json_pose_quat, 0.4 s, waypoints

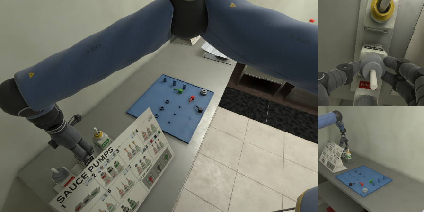R 906 92 136, 0 -1 -100, -99 -11 0, 38, tips 0 -30 177, 15 31 178, -15 30 178. Base. Camera 479 161 729, 35 -58 -74, -85 -52 1
{"arm": {"position": [0.906, 0.092, 0.136], "rotation": [0.005, 0.744, -0.668, 0.004], "gripper": 0.038, "thumb": [0.000, -0.030, 0.177], "index": [0.015, 0.031, 0.178], "middle": [-0.015, 0.030, 0.178]}, "base": [0.000, 0.000, 0.000]}

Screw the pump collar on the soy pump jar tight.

{"arm": {"position": [0.905, 0.089, 0.138], "rotation": [0.004, 0.404, -0.915, 0.001], "gripper": 0.024, "thumb": [0.000, -0.018, 0.173], "index": [0.015, 0.022, 0.176], "middle": [-0.015, 0.020, 0.176]}}
